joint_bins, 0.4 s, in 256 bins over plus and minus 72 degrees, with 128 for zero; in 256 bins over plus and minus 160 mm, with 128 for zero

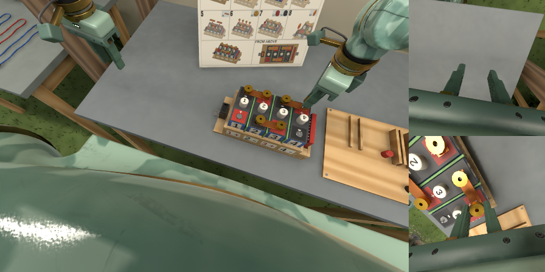R joints 98 41 -97 107 121 -101 -154, 458 -171 129, 0 0 -100, 95 -31 0, 25. L joints 91 80 -80 124 129 -115 74, 373 368 174, 0 0 -100, 13 99 0, 42. Torso joints 344. Base. Head 19 68. Camera 118 19 497, 36 12 -92, 32 -95 0

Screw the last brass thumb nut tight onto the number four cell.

125 128 128 128 124 130 127 1 128 128 128 128 128 128 128 98 128 128 128 128 128 128
